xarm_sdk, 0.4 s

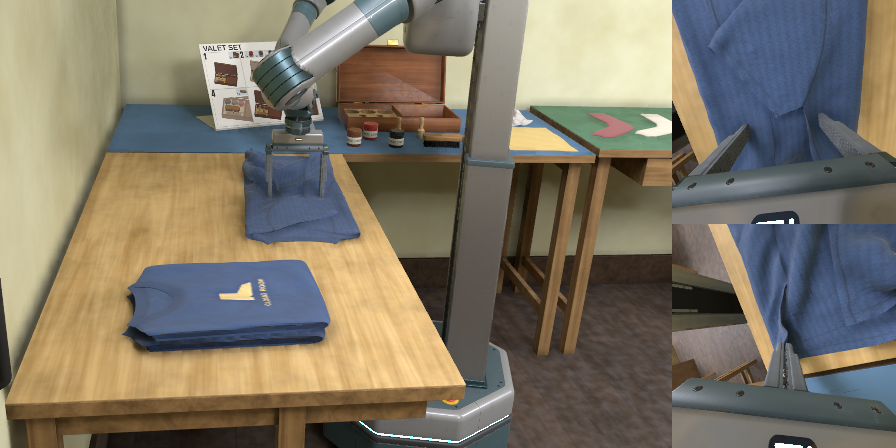R 382 -195 60, -40 13 -91, 86 -29 -42, 3. L 380 146 16, 0 0 -100, 97 24 0, 126. Base. Camera 108 2086 710, 8 -93 -37, -99 -10 5
right.set_servo_cartesian([381.9, -195.2, 59.5, -154.9, 0.2, 71.4])
right.set_gripper_position(20)
left.set_servo_cartesian([380.3, 145.9, 16.2, 179.8, -0.1, 104.0])
left.set_gripper_position(838)
base.move(0.0, 0.0, 0.0)

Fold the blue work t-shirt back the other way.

right.set_servo_cartesian([410.6, -204.1, 37.4, -146.5, -0.2, 71.3])
right.set_gripper_position(0)
left.set_servo_cartesian([379.8, 146.1, 12.5, 179.8, -0.1, 104.1])
